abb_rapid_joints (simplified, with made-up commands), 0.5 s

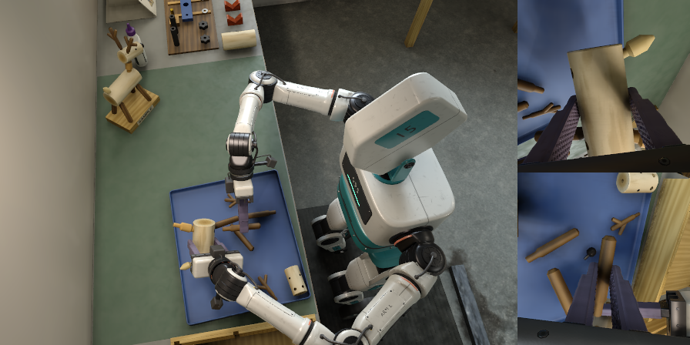R joints 93 31 -69 99 -79 77 -106, 472 9 161, 13 55 -82, 4 83 56, 16. L joints 101 34 -93 80 -59 54 120, 598 25 136, 24 -68 -70, 94 -3 34, 62. Torso joints 370. Base. Camera 510 427 1324, -9 -44 -89, -97 23 -1
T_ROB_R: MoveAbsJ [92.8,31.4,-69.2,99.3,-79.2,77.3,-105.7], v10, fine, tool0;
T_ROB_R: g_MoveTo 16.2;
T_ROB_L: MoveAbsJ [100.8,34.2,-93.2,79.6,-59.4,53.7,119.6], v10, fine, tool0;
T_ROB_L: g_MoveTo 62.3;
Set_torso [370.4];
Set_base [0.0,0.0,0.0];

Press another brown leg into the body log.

T_ROB_R: MoveAbsJ [92.5,30.7,-69.1,96.5,-79.1,77.4,-108.0], v30, fine, tool0;
T_ROB_R: g_MoveTo 0.2;
T_ROB_L: MoveAbsJ [100.8,34.3,-93.2,79.7,-59.3,53.7,119.6], v10, fine, tool0;
T_ROB_L: g_MoveTo 52.4;
Set_base [0.1,0.0,0.0];
